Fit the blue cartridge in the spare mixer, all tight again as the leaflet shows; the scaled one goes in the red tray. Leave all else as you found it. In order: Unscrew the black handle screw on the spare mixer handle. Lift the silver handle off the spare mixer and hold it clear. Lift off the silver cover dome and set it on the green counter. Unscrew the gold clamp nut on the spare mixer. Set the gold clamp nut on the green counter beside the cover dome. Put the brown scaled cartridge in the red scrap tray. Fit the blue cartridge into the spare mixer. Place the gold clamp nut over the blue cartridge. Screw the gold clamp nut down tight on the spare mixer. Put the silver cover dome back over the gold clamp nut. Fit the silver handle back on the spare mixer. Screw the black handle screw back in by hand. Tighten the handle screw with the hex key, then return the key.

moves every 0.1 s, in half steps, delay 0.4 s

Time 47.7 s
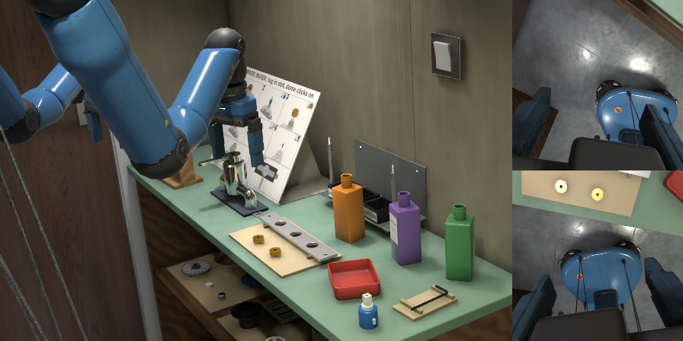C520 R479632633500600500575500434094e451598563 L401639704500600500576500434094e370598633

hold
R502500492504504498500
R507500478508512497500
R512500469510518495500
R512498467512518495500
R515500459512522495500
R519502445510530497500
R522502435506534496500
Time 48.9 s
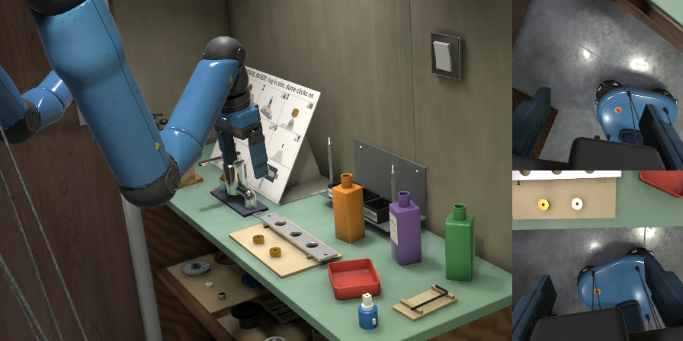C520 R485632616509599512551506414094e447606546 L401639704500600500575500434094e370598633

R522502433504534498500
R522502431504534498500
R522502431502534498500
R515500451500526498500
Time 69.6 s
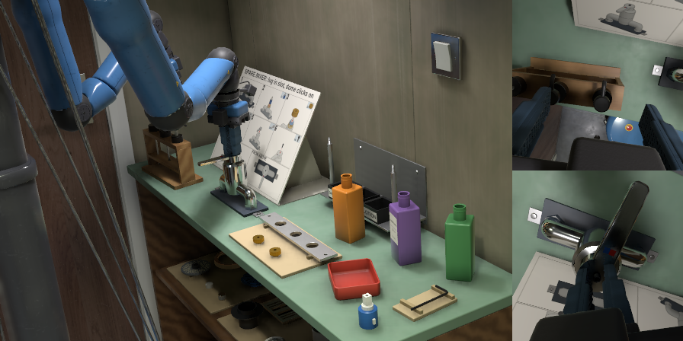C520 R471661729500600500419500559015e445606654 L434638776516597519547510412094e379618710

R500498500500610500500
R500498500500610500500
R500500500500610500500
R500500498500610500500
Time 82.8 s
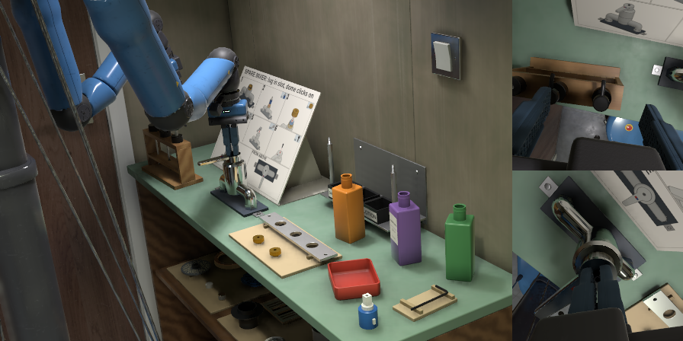C520 R471661729499600500598501522007e445606654 L434638776516597519547510412094e379618710

R498500506502390500500
R498500506502390500500
R498500504502390502500
R498500504502390502500
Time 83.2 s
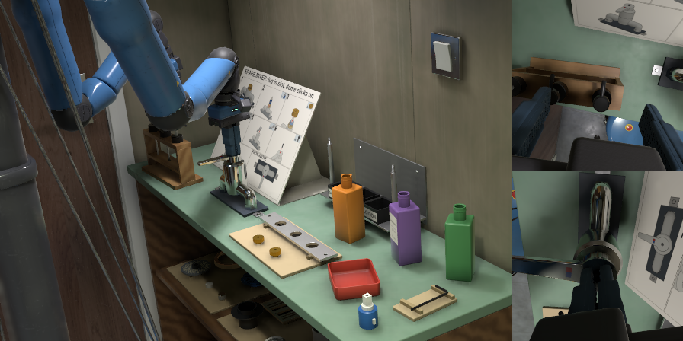C520 R471661729500600499559501581007e445606654 L434638776516597519547510412094e379618710

R498500504502390502500
R498500502502390500500
R498500502502398500500
R498500502502436500500
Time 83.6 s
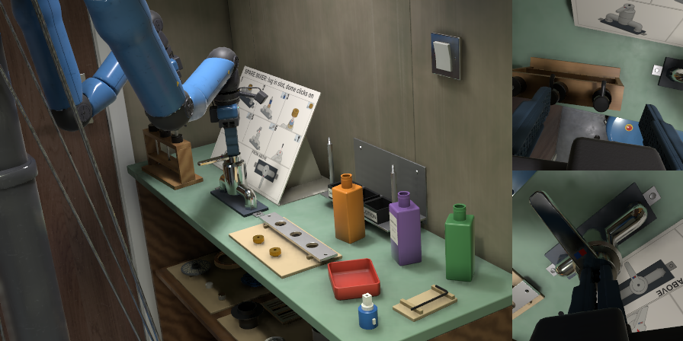C520 R471661729500600499469501595007e445606654 L434638776516597519547510412094e379618710

hold
hold
R498500500500500502500
hold
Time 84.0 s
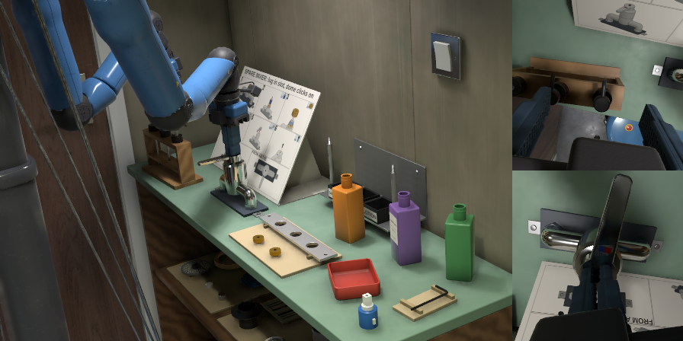C520 R471661729500600500417500556007e445606654 L434638776516597519547510412094e379618710

R498500500500500500510
R498500500500500500508
hold
R500500500
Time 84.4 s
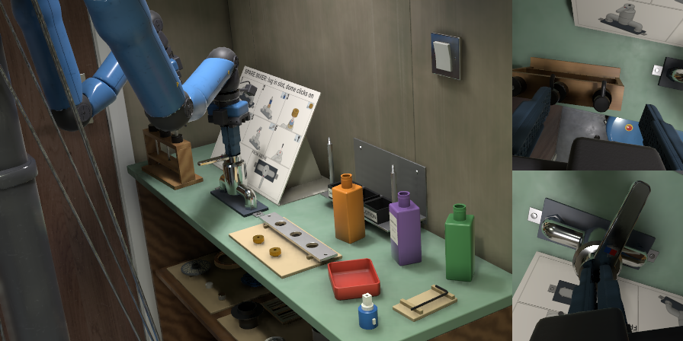C520 R471661729500600500415500553007e445606654 L434638776516597519547510412094e379617710

R500500500500508500500
R500500500500546500500
R500500500500588500500
R500500500500606500500
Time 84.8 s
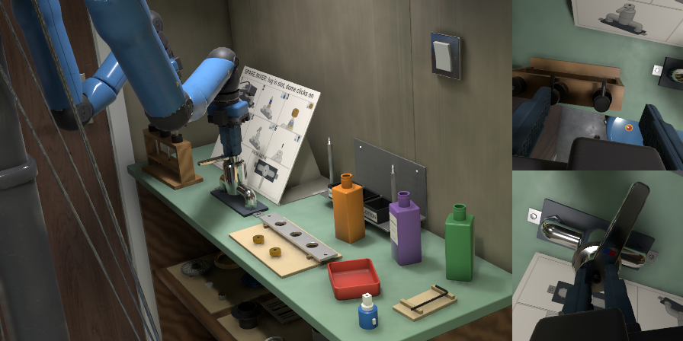C520 R471661729500600500415500553015e445606654 L434638776516597519547510412094e379618710

R500500500500608500500
R500498500500608500500
R500498498498610500500
R500500498498610500500
